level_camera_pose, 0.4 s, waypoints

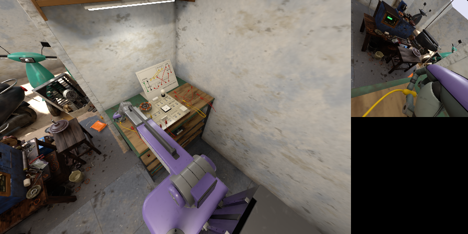R -453 777 602, 2 100 8, -99 0 15, 0, tips 16 38 104, 23 57 103, 7 33 70, -8 28 64, -17 31 56. Base. Head -42 50. Camera 1673, 0 76 65, 100 0 0
R387694401502600508401500515000t500500500i500500500m500500500r500500500l500500500 B500500500 E500500

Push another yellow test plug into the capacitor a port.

R387700398505600507417500556000t505512492i498489493r500500499l501500501
